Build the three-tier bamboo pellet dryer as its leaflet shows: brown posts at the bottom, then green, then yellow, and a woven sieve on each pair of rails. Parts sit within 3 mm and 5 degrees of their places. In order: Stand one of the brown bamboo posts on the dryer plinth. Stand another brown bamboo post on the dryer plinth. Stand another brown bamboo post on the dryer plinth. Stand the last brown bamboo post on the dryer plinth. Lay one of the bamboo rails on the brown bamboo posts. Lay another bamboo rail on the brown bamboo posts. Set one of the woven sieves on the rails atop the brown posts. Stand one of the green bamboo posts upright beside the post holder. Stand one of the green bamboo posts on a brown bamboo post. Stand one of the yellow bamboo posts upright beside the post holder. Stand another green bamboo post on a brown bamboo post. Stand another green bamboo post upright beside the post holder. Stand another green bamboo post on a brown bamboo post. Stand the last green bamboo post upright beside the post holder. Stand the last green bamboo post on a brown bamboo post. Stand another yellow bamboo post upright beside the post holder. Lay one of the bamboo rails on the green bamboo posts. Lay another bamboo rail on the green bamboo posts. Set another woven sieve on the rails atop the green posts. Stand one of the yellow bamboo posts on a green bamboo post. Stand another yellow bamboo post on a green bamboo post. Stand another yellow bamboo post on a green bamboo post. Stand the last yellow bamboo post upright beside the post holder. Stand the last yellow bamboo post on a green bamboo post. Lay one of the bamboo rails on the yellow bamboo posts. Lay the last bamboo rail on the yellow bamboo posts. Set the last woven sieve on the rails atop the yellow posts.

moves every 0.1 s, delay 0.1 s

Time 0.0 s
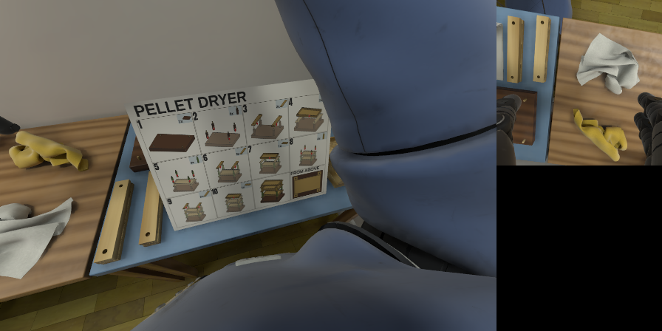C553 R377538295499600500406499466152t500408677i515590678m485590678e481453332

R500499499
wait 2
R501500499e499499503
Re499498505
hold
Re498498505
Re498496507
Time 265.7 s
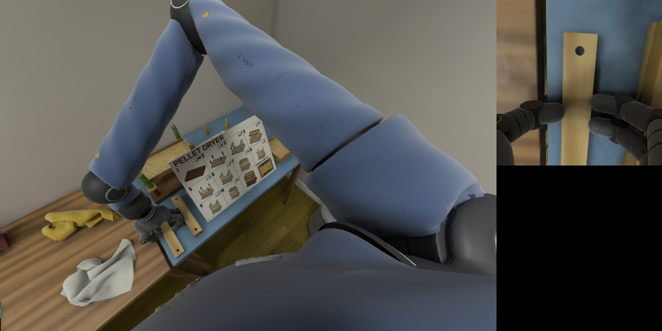C553 R416671300500600500575500566029t500471658i515522660m485522660e471521367

R500487499
R500476499500500500500
R500463499
R500454500t500515492
R500447500
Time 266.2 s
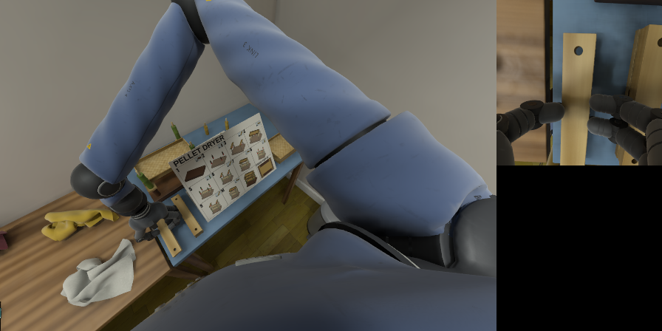C553 R416661300500600500575500566028t500471660i515521660m485521660e474514367

R499445501e519459497
R498445504e521459497
R496447508e525463499
R495449515499500500500e529467501
R494453523
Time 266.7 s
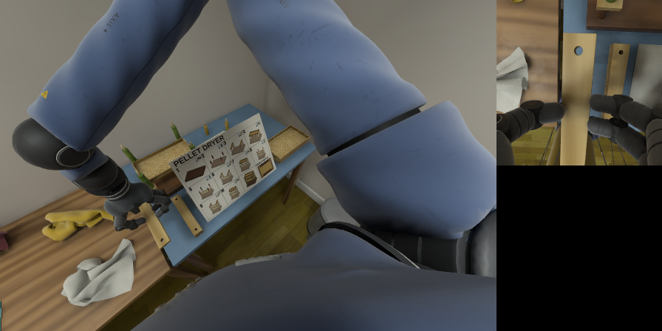C553 R416632302499600500575501566028t500471660i515521660m485521660e485493366

R492457531499500501500
R489465538498500501500
R488474545498500501500
R487483549498500502500e525497509
R486490550498500502500e521501509
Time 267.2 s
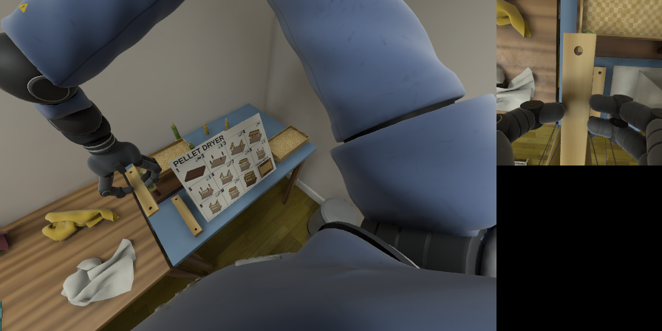C553 R411611321497600497575504566028t500471660i515521660m485521660e501482369

R487494551498500503500e518505509
R489496552
R492496552499500503500
R496496552499500503500
R502496553499500503500
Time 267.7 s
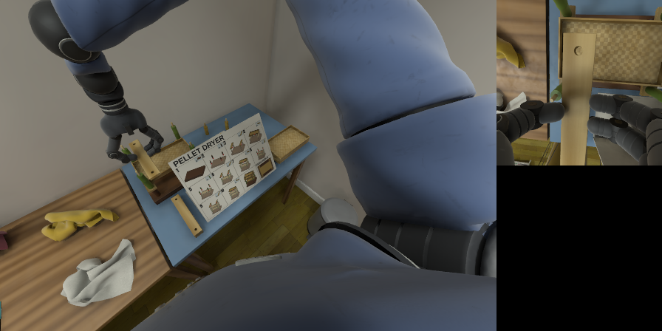C553 R404607349493599493574510566028t500471660i515521660m485521660e512483374

R507495552498500503500
R515496549
R523498546499500502500
R523502539499500502500t500515491i500491497m500491496
R519508530499500502500e520508508
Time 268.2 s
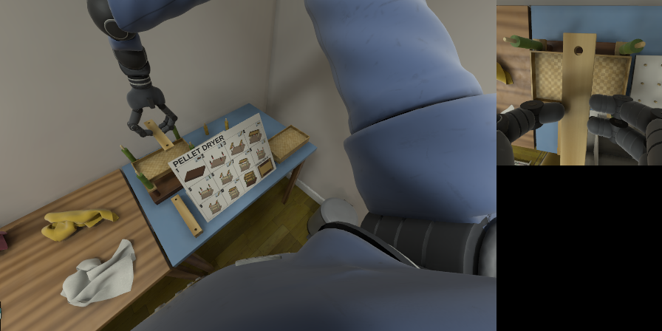C553 R410606377488599489573516566028t500471660i515521660m485521660e525486379

R511513517
R504516506
R500513500
hold
hold
